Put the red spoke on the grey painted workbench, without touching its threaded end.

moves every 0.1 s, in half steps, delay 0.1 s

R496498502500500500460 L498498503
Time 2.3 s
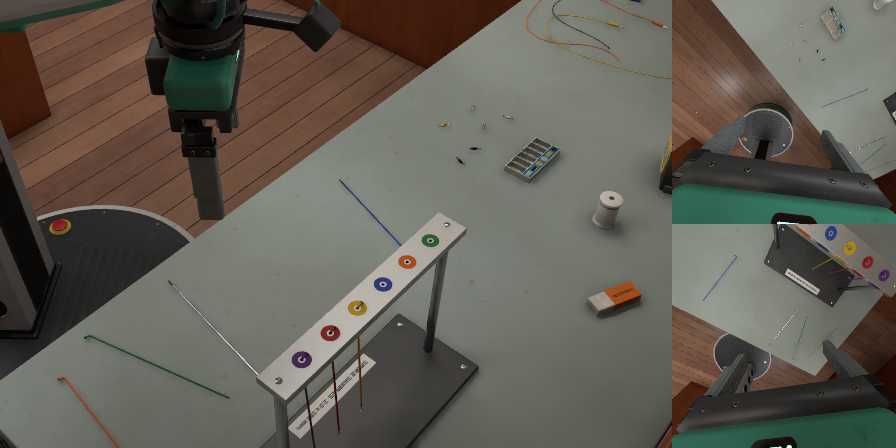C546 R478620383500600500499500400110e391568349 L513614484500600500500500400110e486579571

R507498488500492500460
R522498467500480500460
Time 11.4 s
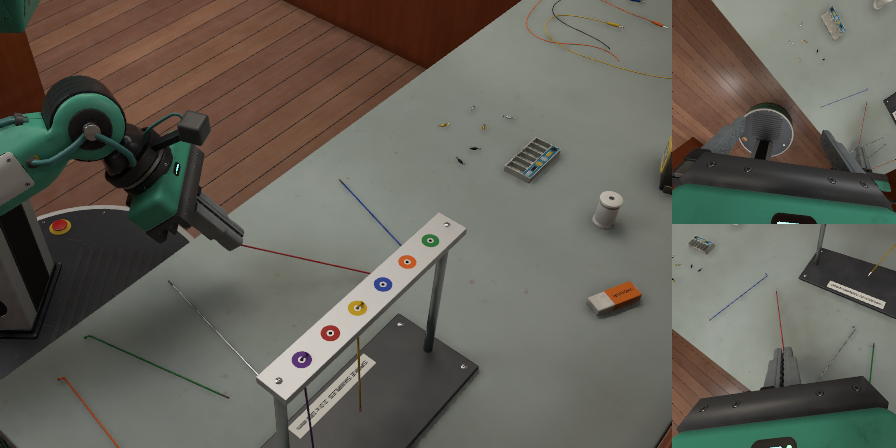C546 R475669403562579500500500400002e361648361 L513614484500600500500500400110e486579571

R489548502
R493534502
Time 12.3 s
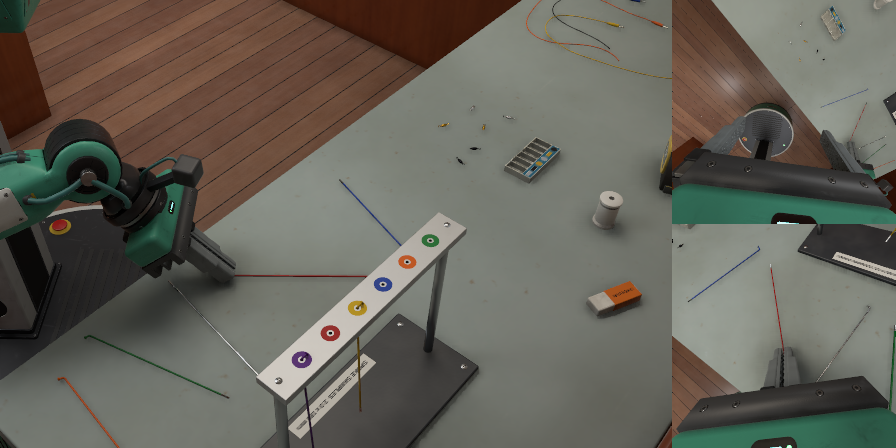C546 R472681403561579500500500400011e355652366 L513614484500600500500500400110e486579571

hold
R496488502
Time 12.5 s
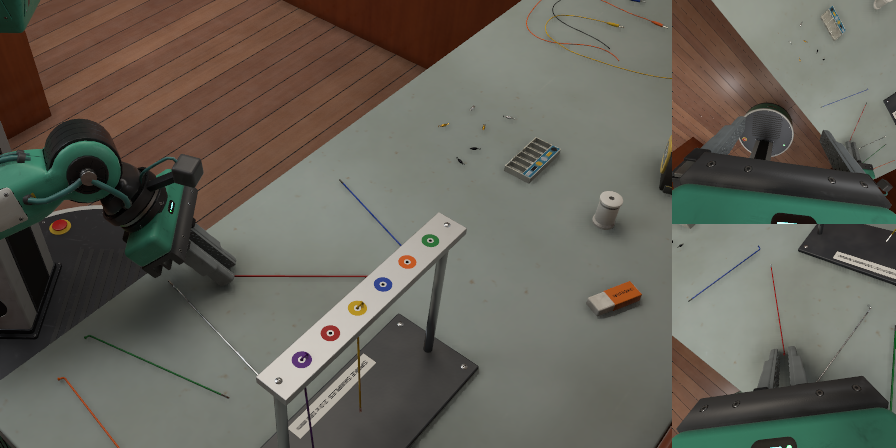C546 R472681403561579500500500400013e355652366 L513614484500600500500500400110e486579571

R490472500
R484452501500500500540
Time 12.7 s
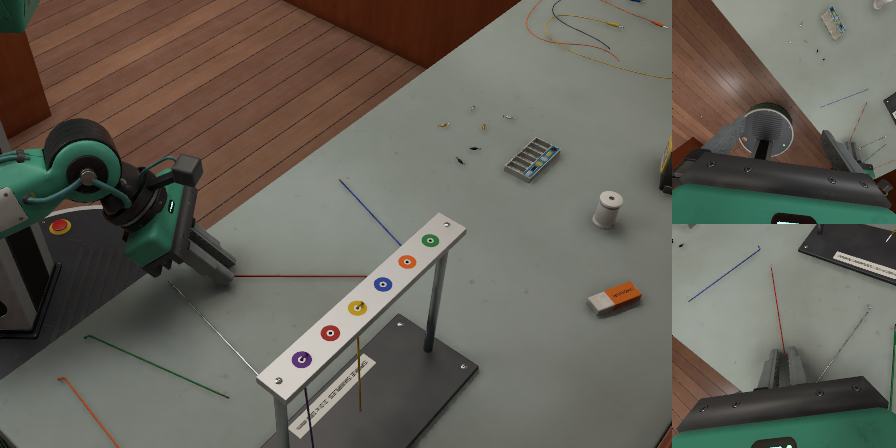C546 R472680403561579500500500400013e355651366 L513614484500600500500500400110e486579571

R482438501500500500540
R487454500500500500540
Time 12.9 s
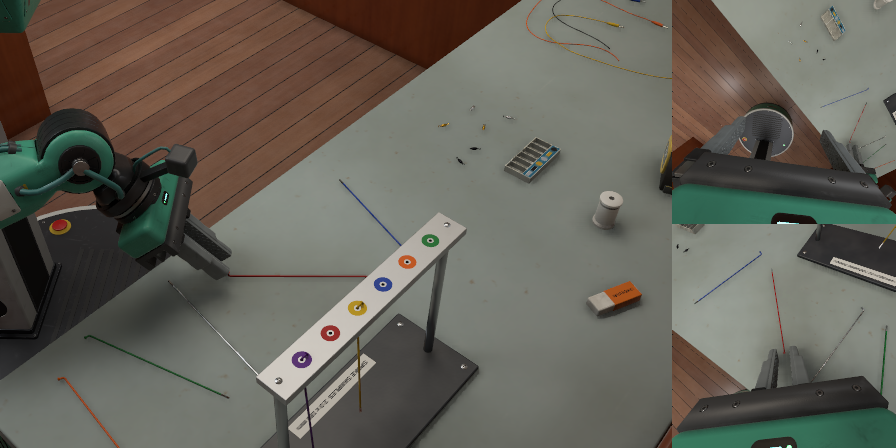C546 R471676403561579500500500400028e354650365 L513614484500600500500500400110e486579571

R496480499500500500540
R500496500500500500540
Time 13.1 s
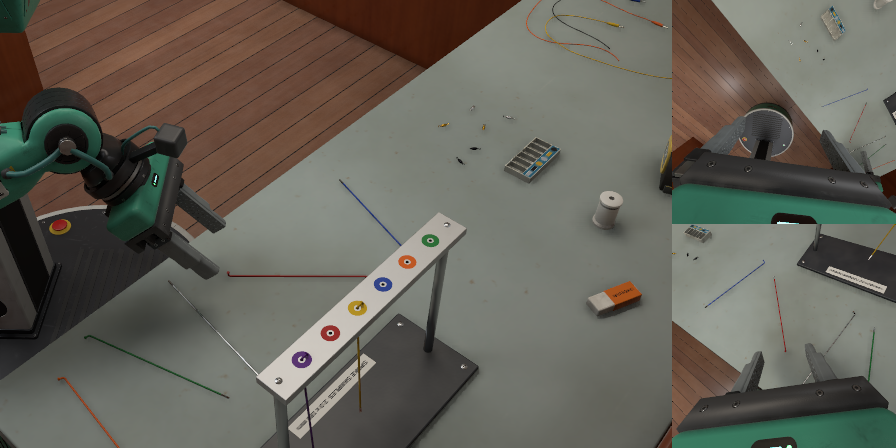C546 R469670403561579500500500400068e354648364 L513614484500600500500500400110e486579571

R499498502498500499521
hold
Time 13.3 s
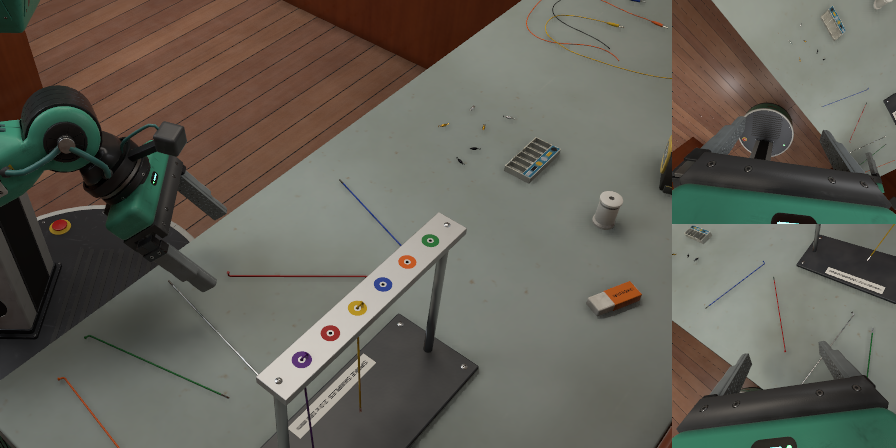C546 R470670403561579500500500400108e354648364 L513614484500600500500500400110e486579571

R498498503500500500500
hold
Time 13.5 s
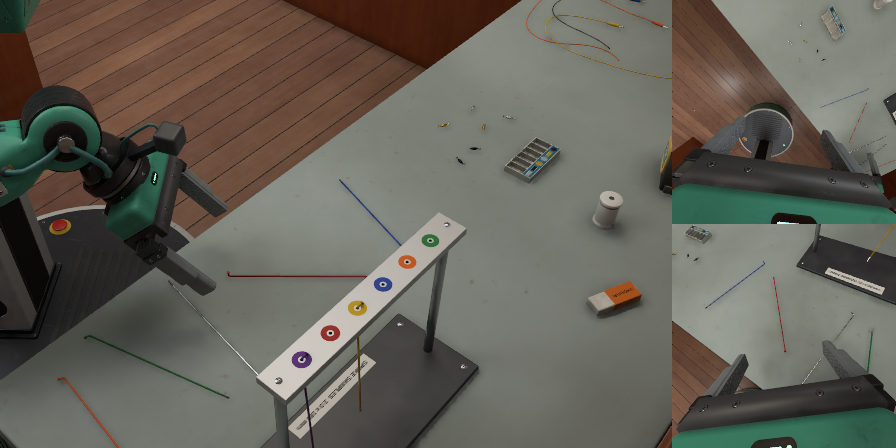C546 R470670403562579500500500400110e354648364 L513614484500600500500500400110e486579571

hold
hold
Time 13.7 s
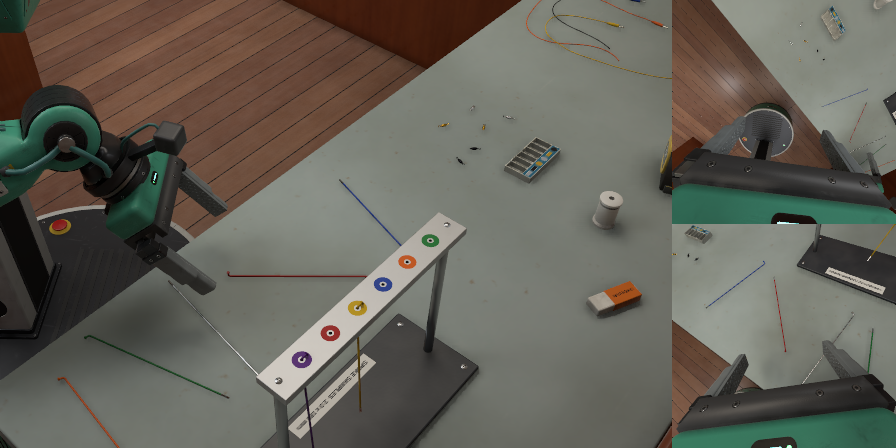C546 R470670403561579500500500400110e354648364 L513614484500600500500500400110e486579571

hold
hold
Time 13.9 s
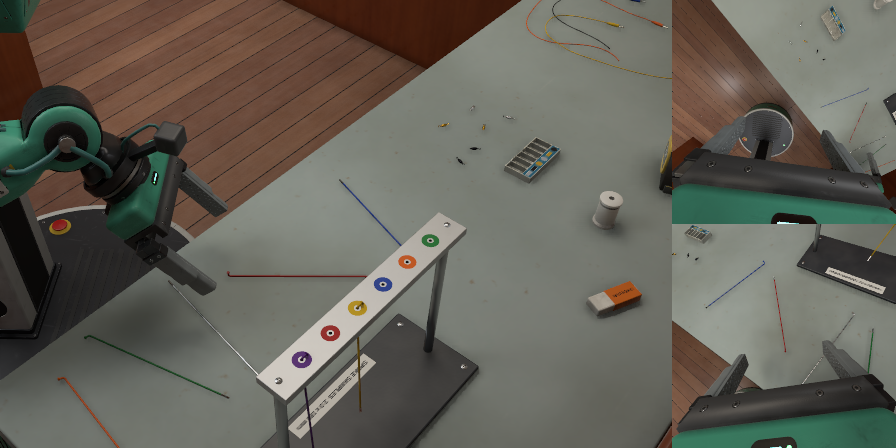C546 R470670403561579500500500400110e354648364 L513614484500600500500500400110e486579571

hold
hold
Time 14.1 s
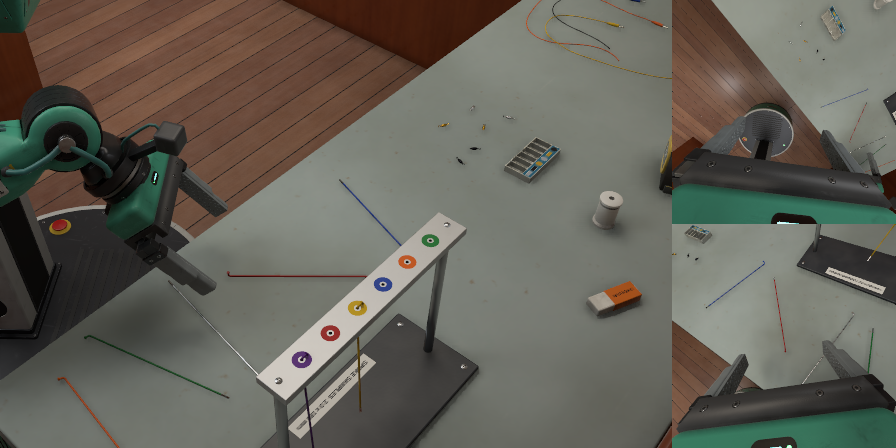C546 R470670403561579500500500400110e354648364 L513614484500600500500500400110e486579571

hold
hold
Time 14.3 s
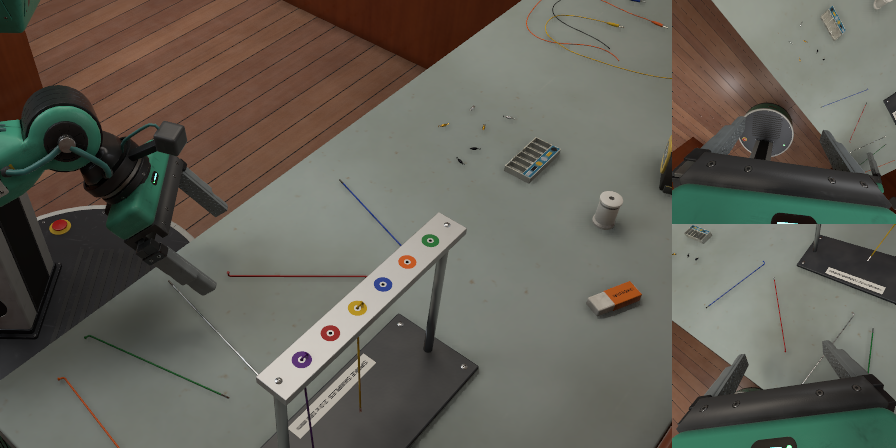C546 R470670403561579500500500400110e354648364 L513614484500600500500500400110e486579571

hold
hold
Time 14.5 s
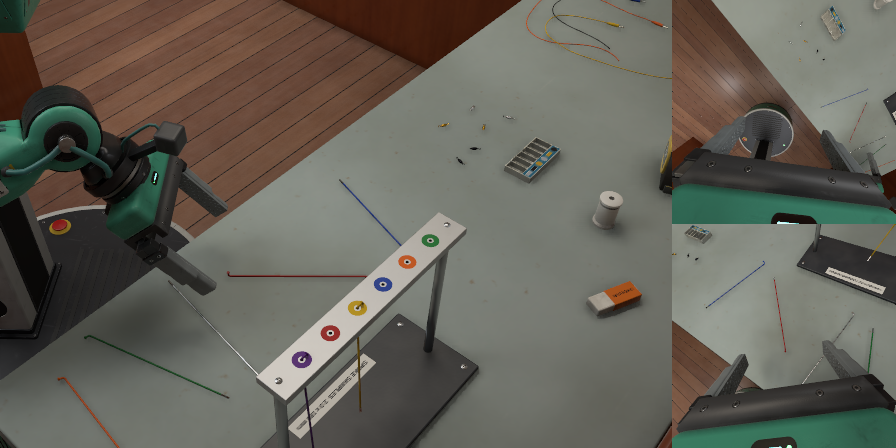C546 R470670403561579500500500400110e354648364 L513614484500600500500500400110e486579571

done
